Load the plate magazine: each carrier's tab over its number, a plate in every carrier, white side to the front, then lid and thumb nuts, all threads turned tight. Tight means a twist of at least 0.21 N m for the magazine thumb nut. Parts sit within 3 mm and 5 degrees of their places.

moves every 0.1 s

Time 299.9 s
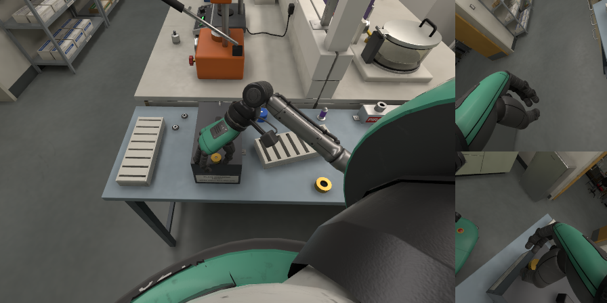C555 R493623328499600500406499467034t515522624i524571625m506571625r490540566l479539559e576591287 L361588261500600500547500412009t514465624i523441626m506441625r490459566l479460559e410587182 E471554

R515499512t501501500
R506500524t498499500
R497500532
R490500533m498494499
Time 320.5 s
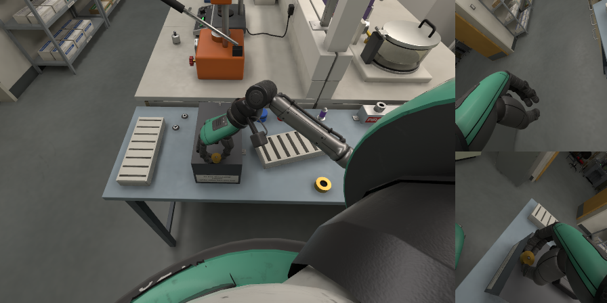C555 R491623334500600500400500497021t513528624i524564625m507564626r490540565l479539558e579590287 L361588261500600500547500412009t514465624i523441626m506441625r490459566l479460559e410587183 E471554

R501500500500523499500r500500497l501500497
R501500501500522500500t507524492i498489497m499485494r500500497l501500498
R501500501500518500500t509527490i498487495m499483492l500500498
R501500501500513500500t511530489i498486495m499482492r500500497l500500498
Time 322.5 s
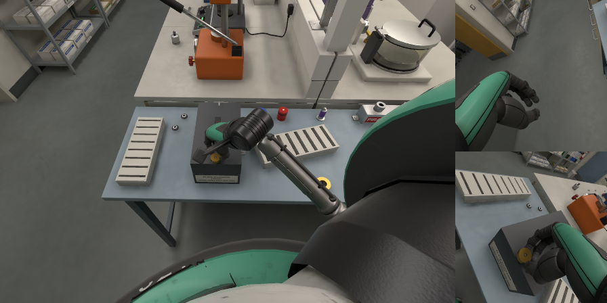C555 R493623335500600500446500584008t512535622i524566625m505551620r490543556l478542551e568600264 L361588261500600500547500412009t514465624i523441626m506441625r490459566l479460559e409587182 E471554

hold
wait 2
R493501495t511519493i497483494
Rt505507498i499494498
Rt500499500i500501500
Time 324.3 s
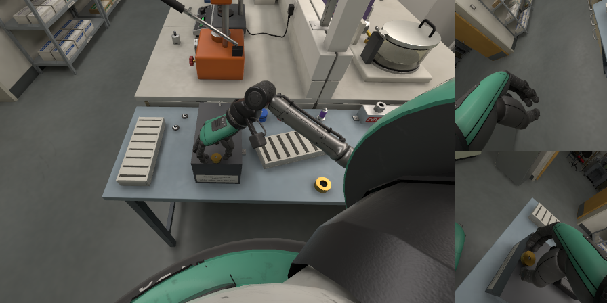C555 R491623334501600500401501487039t515521624i524575625m506574625r490539564l479539559e578589290 L361588261500600500547500412009t514465624i523441626m506441625r490459566l479460559e410587182 E471554

R500499500500479501500r500501502
R499499500500488500500
R500499500
hold
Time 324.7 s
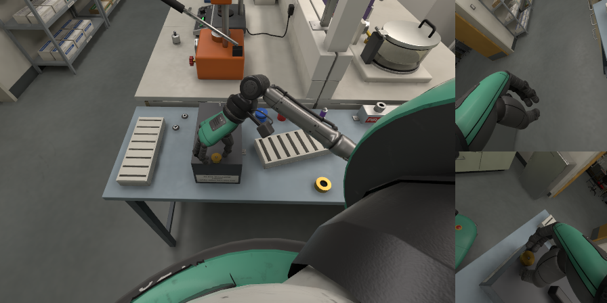C555 R491623334501600500406501467037t515521624i524573625m507573625r490540566l479539560e577587295 L361589261500600500547500412009t514465624i523441626m506441625r490459566l479460559e410587183 E471554

hold
R500500500499500501500t500503500i500498500m500497500
Rt500505500i500496500m500495500
Ri500496500m500495500
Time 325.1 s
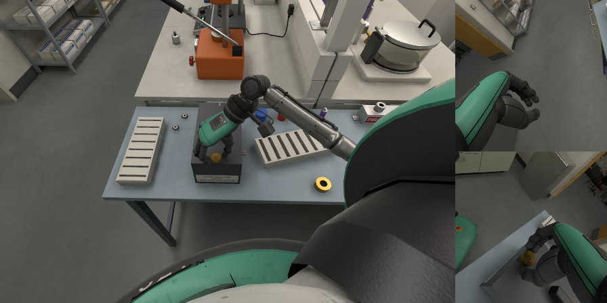C555 R491623334500600499406500467033t515523624i524571625m507571625r490540566l479539560e577587295 L361588261500600500547500412009t514465624i523441626m506441625r490459566l479460559e410587183 E471554

Rt500505500i500496500m500495500
R501500501t500504500i500496500m500495500
R501500500500501500500t500499500i500496500m500495500
R500500500500505500500t500499500i500496500m500495500
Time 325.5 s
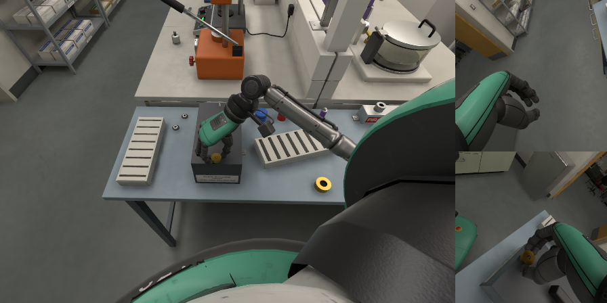C555 R491623334500600499405499468024t515526625i524566625m507565626r490540566l479539560e577587294 L361588261500600500547500412009t514465624i523441626m506441625r490459566l479460559e410587183 E471554

R500499500500510500500i500496500m500500499
R501499500500516500500t501506499i500499500m500497499
R502499500500520499500t502517496i499494498m499493497r500500498l500500498
R501499500500522499500t502519494i499493497m499490496r500500497l501500497e506506482
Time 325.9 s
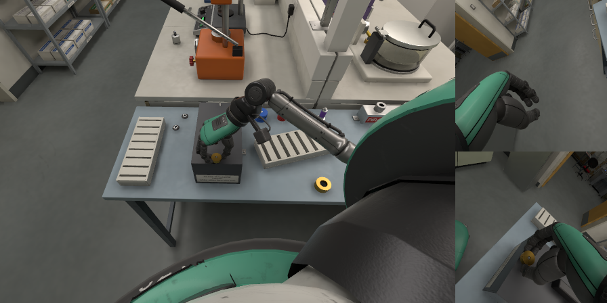C555 R492623334500600499401500488022t514528624i524565625m507565626r490540566l479539559e580588290 L361588261500600500547500412009t514465624i523441626m506441625r490459566l479460559e410587183 E471554

R501500500500523500500t502520494i498490497m499488495r500500497
R501500501500523500500t503520494i498490497m500487495r500500497l501501497
R501499501501522500500t504521493i498489497m500486495r500500497
R501500501501518499500t505524492i498488496m499485494r500500497l500500498
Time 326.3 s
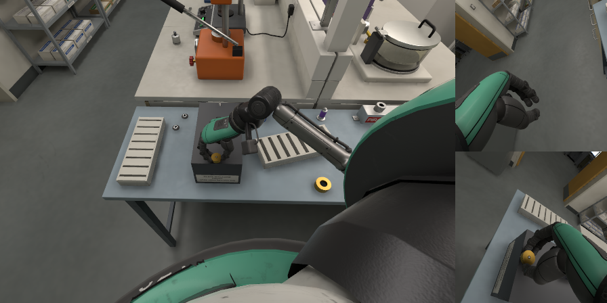C555 R492623334499600499402499520020t513529624i524564625m507565625r490540561l479540555e581591283 L361588261500600500547500412009t514465624i523441626m506441625r490459566l479460559e410587183 E471554

R501500501500514499500t506527489i498486495m499483492r500500497l500500498
Rt507529489m499483492l500500498
R501500501500503500500i497486495r500501497l500501498
Rl500501498
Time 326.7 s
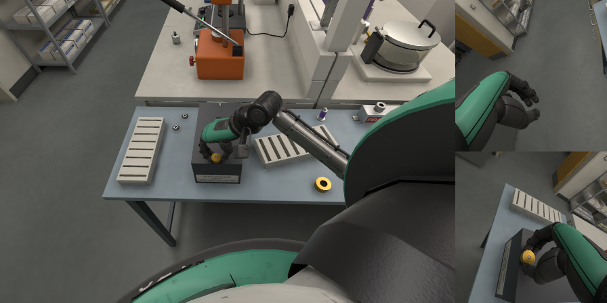C555 R492623334500600499405500533019t513530624i525563625m507564625r490540558l479540553e581592280 L361588261500600500547500412009t514465624i523441626m506441625r490459566l479460559e410587183 E471554

hold
Rt507529488r499501499l500501499
R501500501500504500500
R501500501500510500500
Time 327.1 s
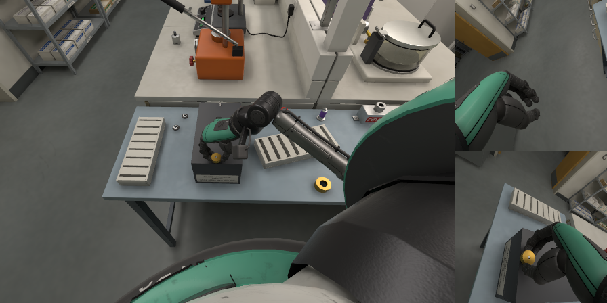C555 R492623334499600500406499535019t513530624i524564625m506564625r490541557l478541551e581592279 L361588261500600500547500412009t514465624i523441626m506441625r490459566l479460559e410587183 E471554

R501500500500517499500t508528489r500502499
R501500500500521499500e490511482
R501500500500522499500
R501500500500523499500
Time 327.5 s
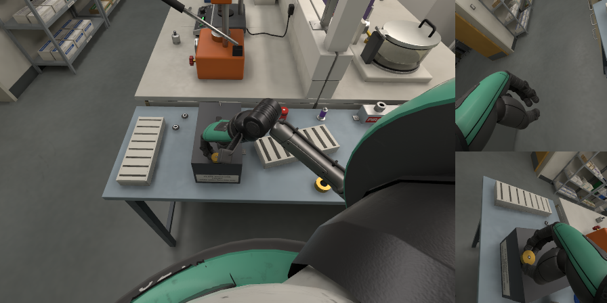C555 R492622334499600500419500559019t512530624i524564625m507564625r490543556l478542551e577595273 L361588261500600500547500412009t514465624i523441626m506441625r490459566l479460559e410587183 E471554

R502500500500523499500
R502501501500522500500t510528489m499482492
R502501501500519500500
R502501501500514499500t512528489
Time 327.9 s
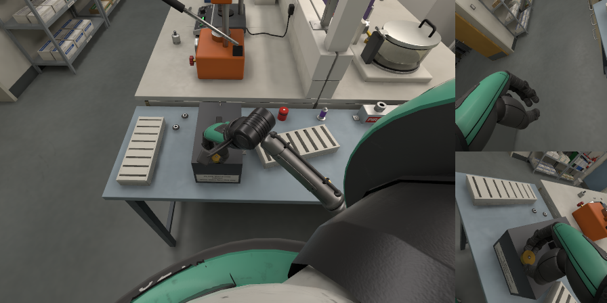C555 R492622334499600500440499580019t511530623i525564625m507564625r490543556l478542551e572599266 L361588261500600500547500412009t514465624i523441626m506441625r490459566l479460559e410587183 E471554

R501501500500508499500
Rt513528488i497485494m498482491
hold
Rt514529488
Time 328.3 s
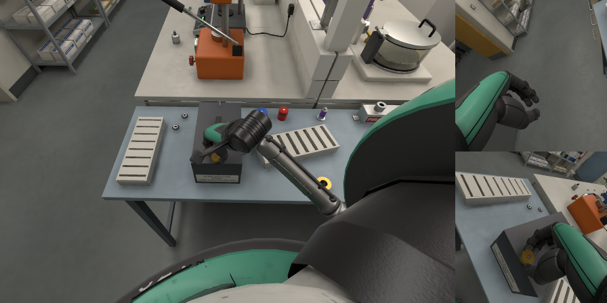C555 R492622334499600500445499584018t511531623i525564625m506562625r490543556l478542551e570599265 L361588261500600500547500412009t514465624i523441626m506441625r490459566l479460559e410587183 E471554

Rm499484493
R500500499500505500500
R500500499500511500500
R500500499499517500500
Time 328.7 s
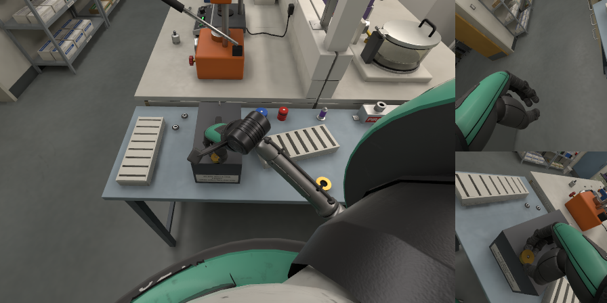C555 R492622334499600500451499587017t511531623i525564625m506562625r490543556l478542551e568600263 L361588261500600500547500412009t514465624i523441626m506441625r490459566l479460559e410587183 E471554

R500500498499521499500t515528488i496483494m499485493
R499500498500524499500e483504495
R499500498500524499500e486502500
R500500499500524500500e490502507
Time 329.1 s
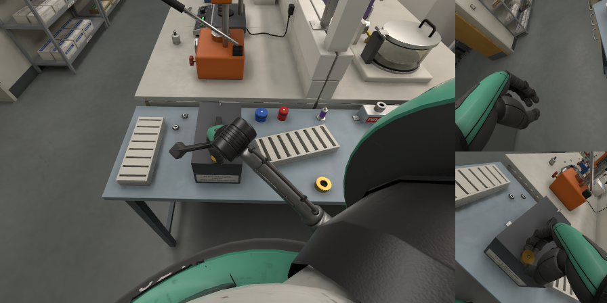C555 R492623334500600500480500598017t512531623i525564625m506562625r490543556l478542551e562602261 L361588261500600500547500412009t514465624i523441626m506441625r490459566l479460559e410587183 E471554

R499500498500523500500e489502508
R498500498500519500500e490502509
R496499498500514500500t515528488i495481493m500491495e493501510
Re497500509
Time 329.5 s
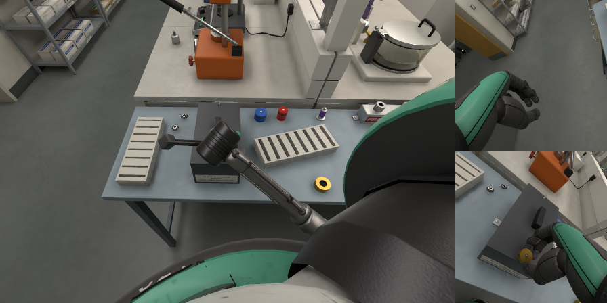C555 R492623334500600500506500600014t512532623i525565625m506557623r490543556l478542551e558602265 L361588261500600500547500412009t514465624i523441626m506441625r490459566l479460559e409587183 E471554

hold
hold
R495499499
Rt511520493i499485495m499495498
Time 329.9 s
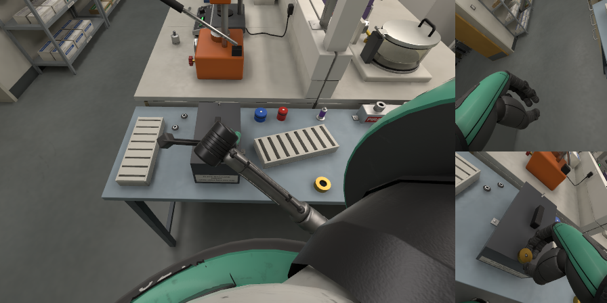C555 R492623334500600500508500600013t513533623i522566625m506556622r490543556l478542551e558602266 L361588261499600500547500412009t514465624i523441626m506441625r490459566l479460559e409587183 E471554

R494500500t504507498i500495498m500498499
R494501500t500499500i500501500m500501500
R495501499t500499500m501502500
Rt501498500i499502500m500502500
